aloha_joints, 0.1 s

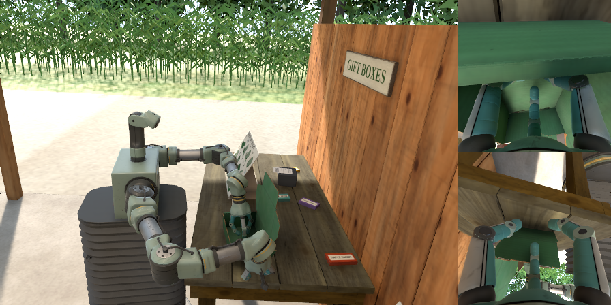R joints 81 78 -75 88 148 -98 -113, 459 -424 78, 14 53 -84, -90 42 12, 50, tips 0 -32 147, 29 17 147, -28 16 147. L joints 92 4 -95 92 -120 86 94, 478 -117 20, 13 -21 -97, 87 49 1, 29, tips 0 23 146, 18 -10 145, -20 -12 147. Torso joints 256. Base. Camera 168 -1367 904, 17 92 -36, 99 -16 5
[1.612, 0.069, -1.659, 1.613, -2.101, 1.502, 1.639, 0.20, 0.000, 0.023, 0.146, 0.018, -0.010, 0.145, -0.020, -0.012, 0.147, 1.407, 1.354, -1.307, 1.544, 2.577, -1.710, -1.975, 0.35, 0.000, -0.032, 0.147, 0.029, 0.017, 0.147, -0.028, 0.016, 0.147, 0.256, 0.000, 0.000, 0.000]

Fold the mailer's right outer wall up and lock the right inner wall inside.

[1.595, 0.071, -1.672, 1.619, -2.111, 1.495, 1.648, 0.38, 0.000, 0.024, 0.147, 0.053, -0.026, 0.151, -0.020, -0.012, 0.146, 1.413, 1.341, -1.297, 1.656, 2.531, -1.649, -1.882, 0.35, 0.000, -0.032, 0.147, 0.029, 0.017, 0.147, -0.028, 0.016, 0.147, 0.255, 0.000, 0.000, 0.000]
